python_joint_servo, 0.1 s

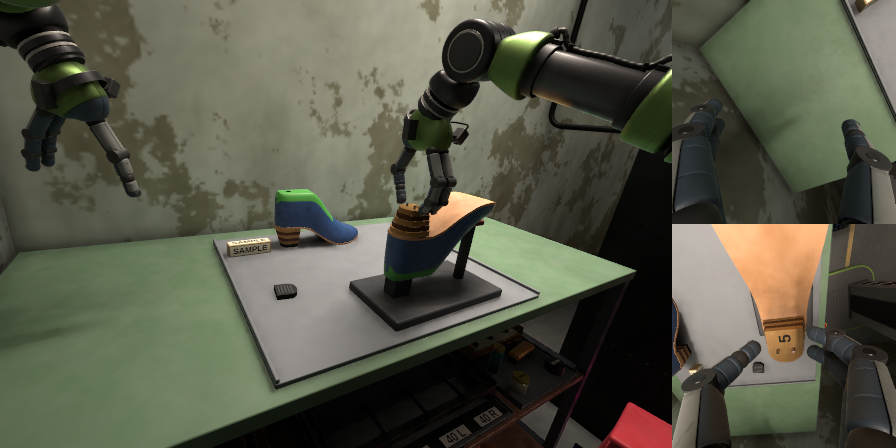R joints -4 -17 125 -9 -69 -166, 411 -215 213, -1 1 -100, -98 18 1, 51, tips 0 -35 145, 12 33 146, -12 33 146. L joints 5 38 57 27 -112 40, 690 223 227, 25 -2 -97, -72 -67 -18, 126, tips 0 75 145, 12 -74 147, -12 -74 147. Torso joints 818. Base. Camera 96 241 342, 71 -62 -33, -64 -77 9
right.servo_j([-0.062, -0.303, 2.181, -0.157, -1.206, -2.892])
right.gripper.move(0.051)
right.move_thumb(0.000, -0.035, 0.145)
right.move_index(0.012, 0.033, 0.146)
right.move_middle(-0.012, 0.033, 0.146)
left.servo_j([0.087, 0.662, 0.990, 0.467, -1.954, 0.689])
left.gripper.move(0.126)
left.move_thumb(0.000, 0.075, 0.145)
left.move_index(0.012, -0.074, 0.147)
left.move_middle(-0.012, -0.074, 0.147)
torso.move(0.818)
base.move(0.000, 0.000, 0.000)

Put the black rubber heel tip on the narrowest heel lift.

right.servo_j([-0.173, -0.264, 2.173, -0.278, -1.210, -2.715])
left.servo_j([0.088, 0.663, 0.988, 0.467, -1.954, 0.689])
